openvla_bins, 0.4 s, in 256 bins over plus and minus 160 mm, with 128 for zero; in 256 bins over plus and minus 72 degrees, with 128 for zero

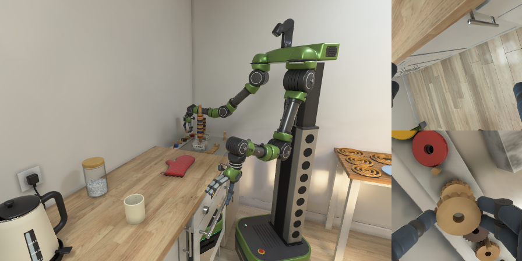R -78 1 2041, 1 96 28, 63 21 -75, 45, tips 0 -31 145, 12 30 147, -12 31 147. L 102 288 908, -54 82 -18, 60 52 61, 126, tips 0 75 145, 12 -74 147, -12 -74 147. Base. Camera 1513, -1 -96 -28

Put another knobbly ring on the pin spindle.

153 63 105 128 138 130 61 128 128 128 128 128 128 128 128 128 128 128 128 128 128 128 255 128 128 128 128 128 128 128 128 128 128 128 128
